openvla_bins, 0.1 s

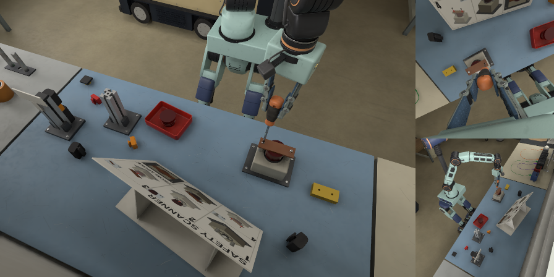R 167 -79 612, 1 53 85, -83 -48 31, 31. Base. Camera 1573, 0 -53 -84

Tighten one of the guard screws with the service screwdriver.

128 128 128 128 128 128 1 128 128 128
